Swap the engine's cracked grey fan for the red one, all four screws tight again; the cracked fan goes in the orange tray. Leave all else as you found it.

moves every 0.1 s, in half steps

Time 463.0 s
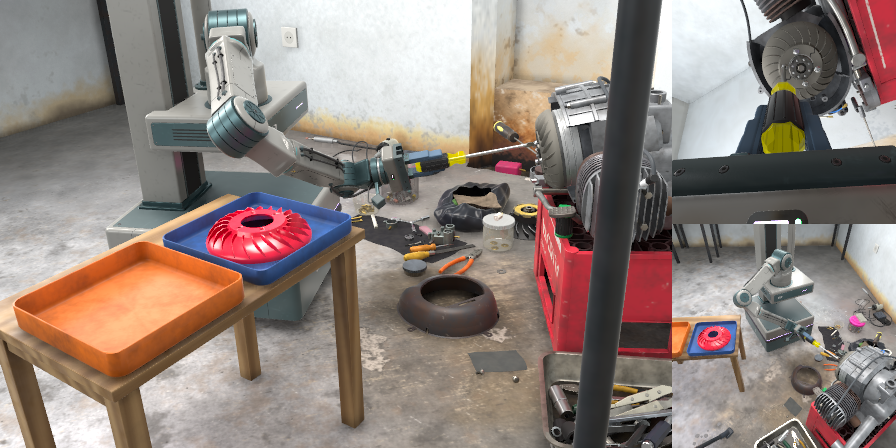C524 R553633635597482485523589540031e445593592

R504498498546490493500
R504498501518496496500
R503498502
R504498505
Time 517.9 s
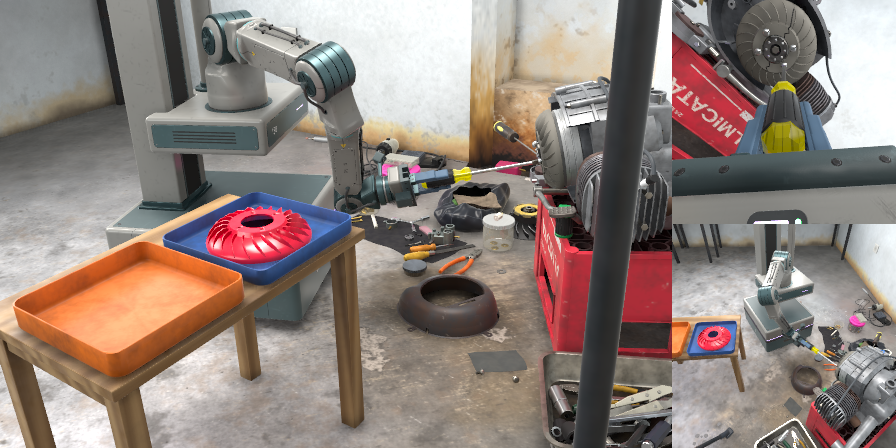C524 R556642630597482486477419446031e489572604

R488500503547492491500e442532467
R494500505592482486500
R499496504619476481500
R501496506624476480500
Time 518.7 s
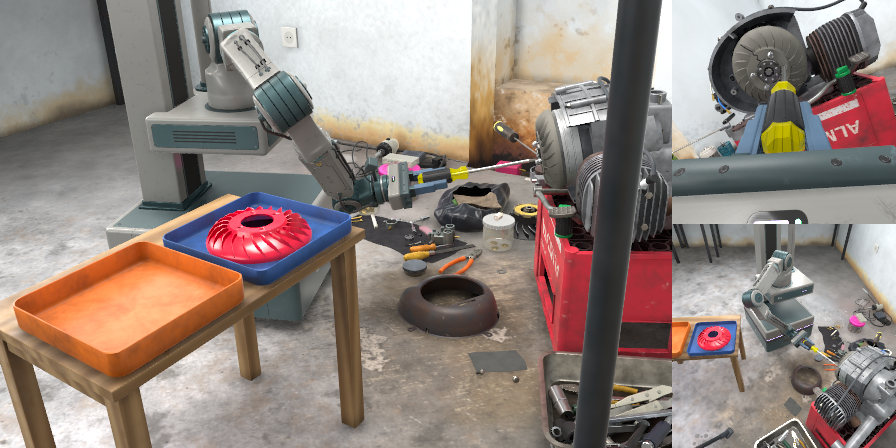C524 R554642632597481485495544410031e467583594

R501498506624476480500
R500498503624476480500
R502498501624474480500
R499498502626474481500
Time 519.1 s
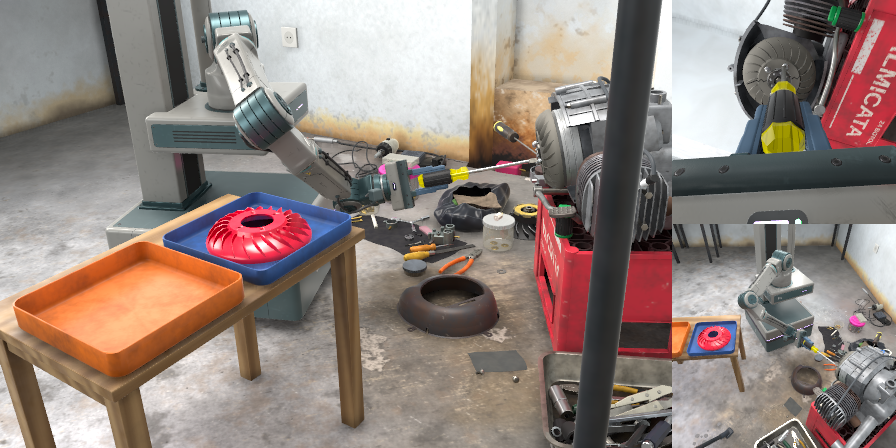C524 R554642632597481485515596476031e457591593

R500498500626474481500
R500498500618476482500
R504500498584484487500
R506498499546492493500
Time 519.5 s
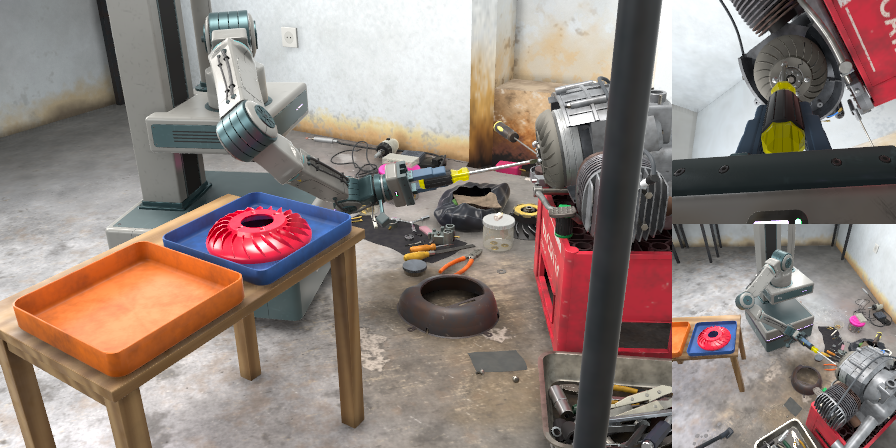C524 R555642632597481485524582552031e449596593

R504500498518496496500
R502500497506498499500
R501500496
R499500494
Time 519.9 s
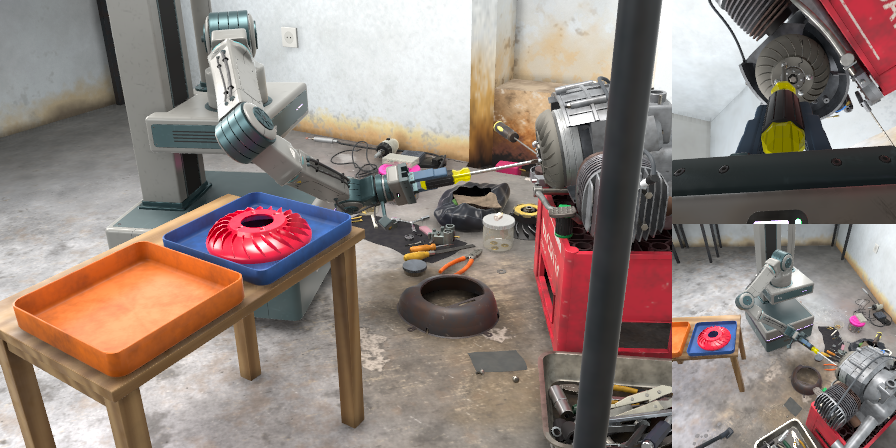C524 R555642632597481486524577559031e449597593

hold
R499502494
hold
R499500494
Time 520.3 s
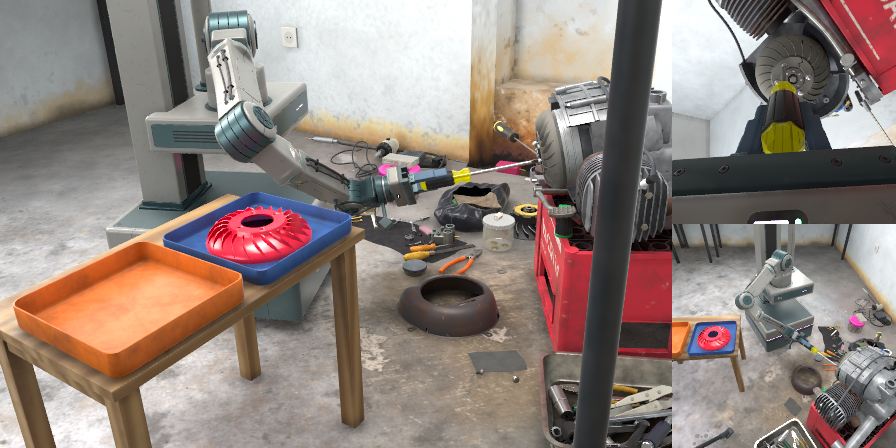C524 R555642631597480487524577559031e449596593

R503498500
R506498502
R508498503502504501500
hold
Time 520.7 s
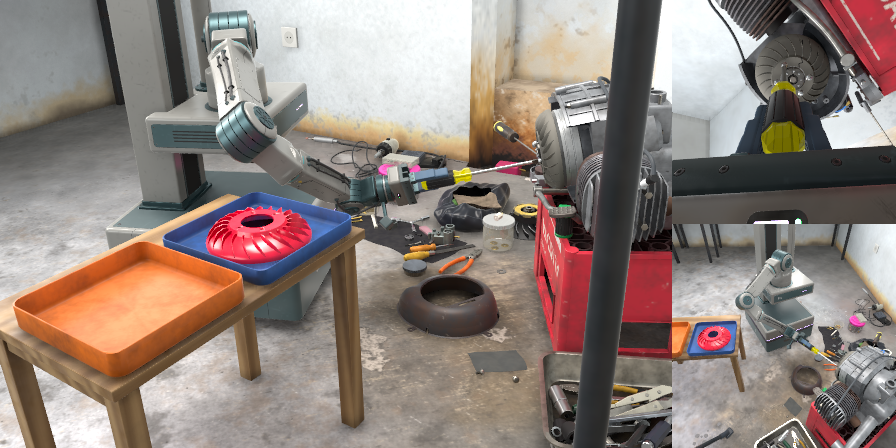C524 R556642632597481486524577559031e449596593

hold
hold
R504500501457510507500
R503500502413518514500
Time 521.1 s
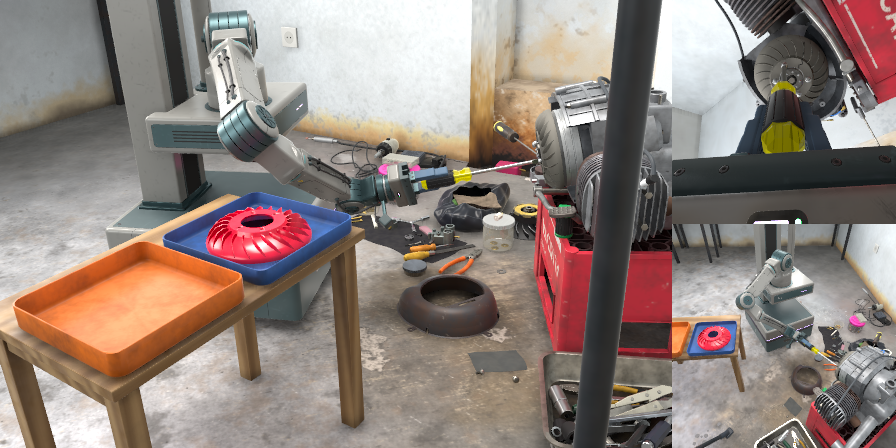C524 R556642632597481486524587543031e450596593

R504502501390524518500
R504502498388522517500
R504504498387522516500e543474503
R504502498385524517500
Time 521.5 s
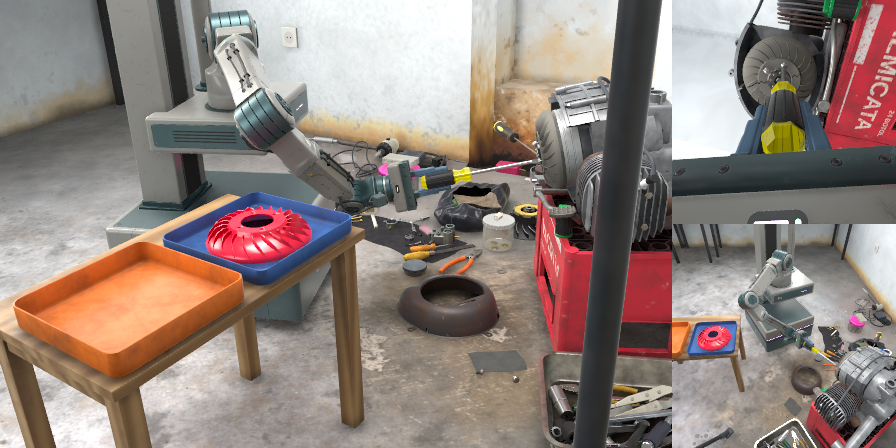C524 R556643632597481486514593467031e459590593

R505502496388524517500
R502502494388524517500
R503500492387524516500
R503500492385524517500
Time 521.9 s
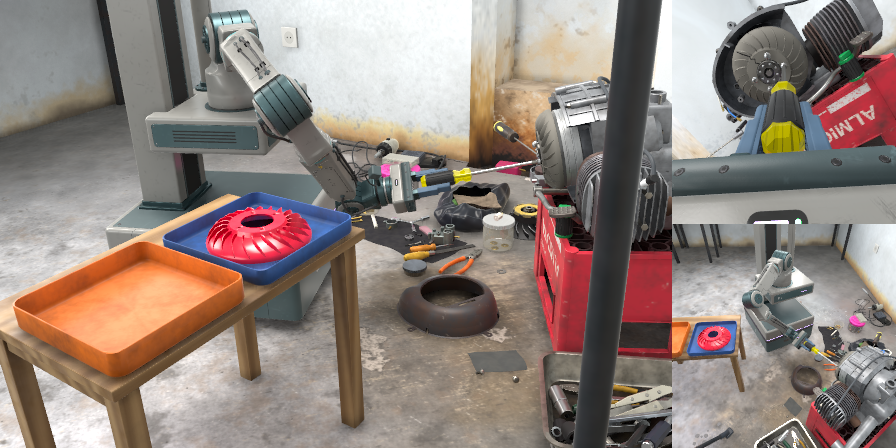C524 R556643631597481486495543410031e468584595

R502498494387524516500
R502496494388524517500
R502496494388524517500
R502496494388522517500
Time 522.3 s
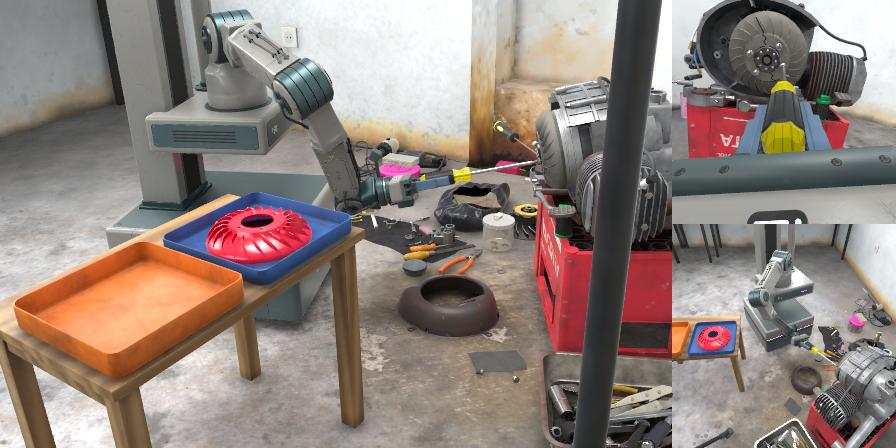C524 R556643630597481485480467408031e479578598

R502496494388522517500e553470526
R502494497394522516500
R502496497430514512500
R501498498
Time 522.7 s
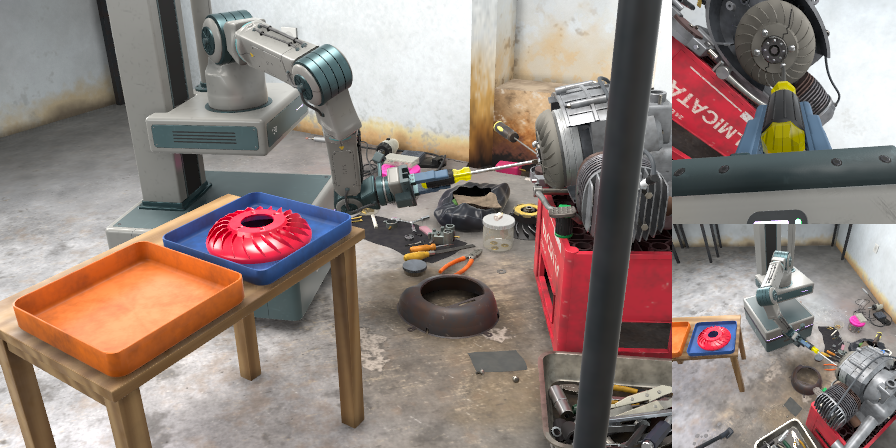C524 R555642630597481486477419446031e488573603

R496500499494502501500
R488502503508500499500
R488502503549492492500
R493500502594484487500
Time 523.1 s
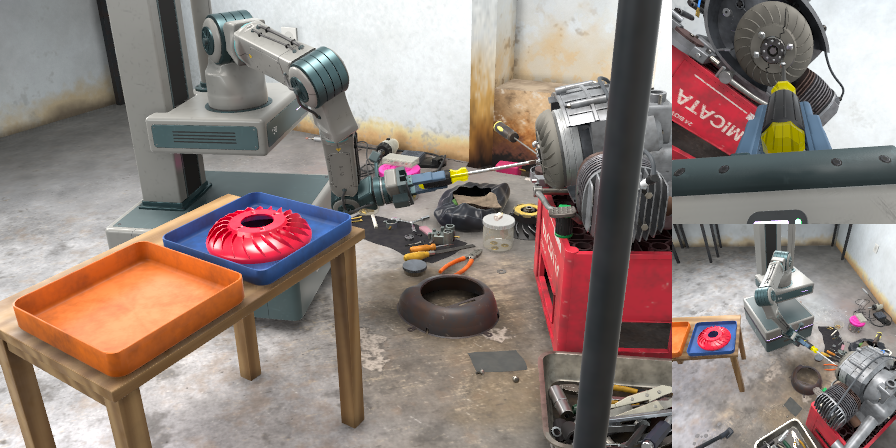C524 R554643630597481485476433430031e487573602

R500498503619478481500
R502496504624476480500e433530468
R500498503624474480500
R500496503624474480500
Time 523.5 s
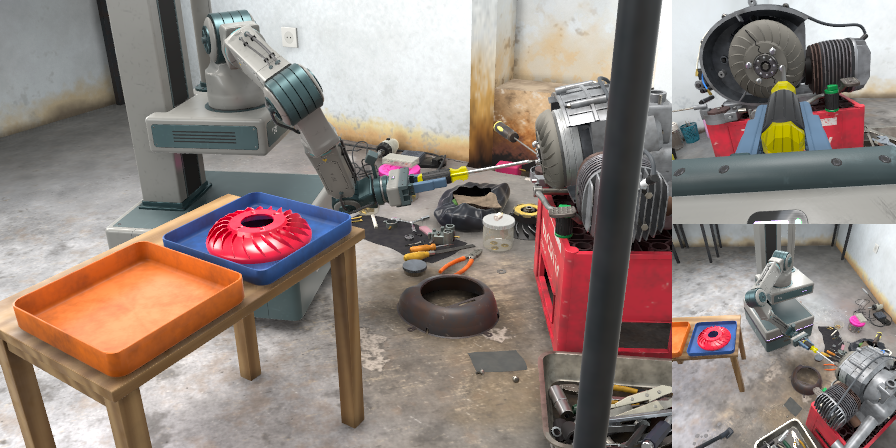C524 R554642631597481485487513402031e474580596

R500498503623474482500
R500496503623476482500
R500498503623476482500
R500498503624476480500
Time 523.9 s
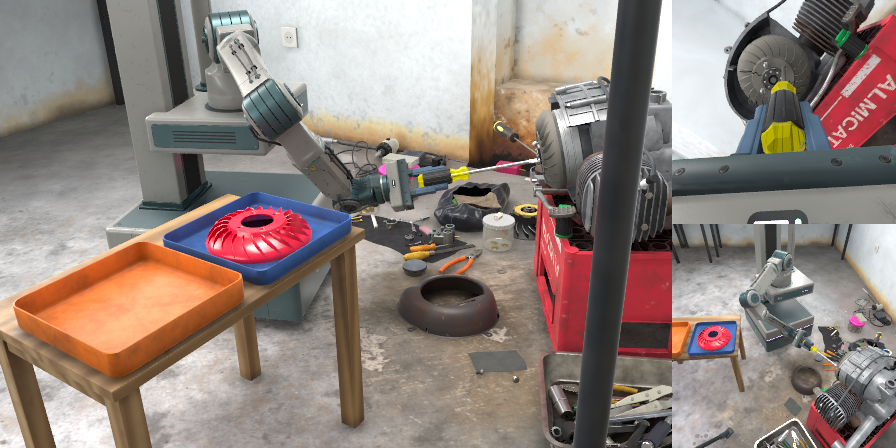C524 R554642631597482485507584446031e463586593

R499500502624476480500
R500498500624476480500e447536497
R500498500624474480500
R500498500618476482500
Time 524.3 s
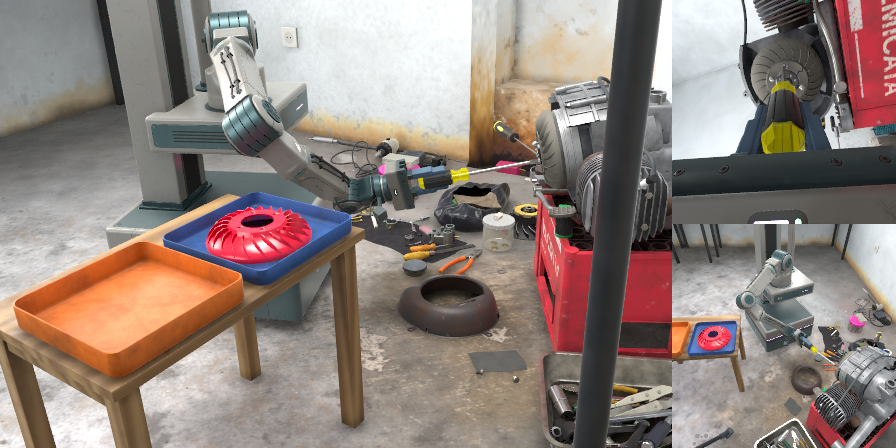C524 R554642631597481485523592531031e453593592

R503500500585482488500
R506498499548490494500
R504498501518496496500
R503498502
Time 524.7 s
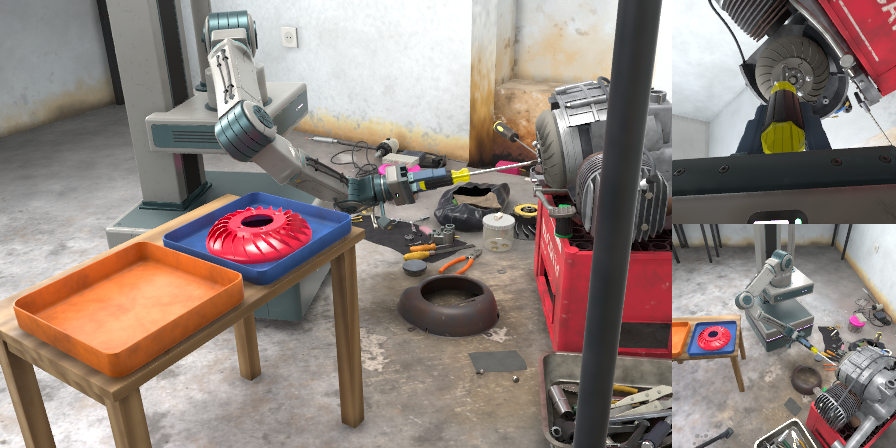C524 R555642632597482485524577559031e449596593

R505498504
R504496505
hold
R504496505
